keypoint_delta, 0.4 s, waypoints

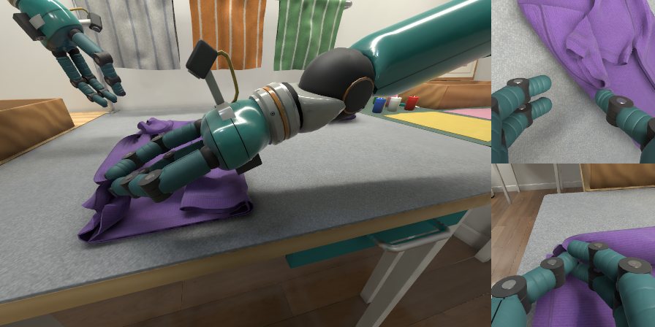R -117 99 148, -90 35 -25, -26 1 97, 0, tips 0 -5 145, 12 3 146, -12 4 147. L -269 40 375, 41 91 8, 83 -33 -45, 40, tips 0 29 145, 12 -28 147, -12 -28 147. Base. Head -15 28. Camera 919, 0 47 88, 100 0 0

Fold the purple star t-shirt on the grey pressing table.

R500500500501500495499500504t500527482i500479488m500477487 L487522490529474527519495502t500501500i500500500m500500500 B500500500
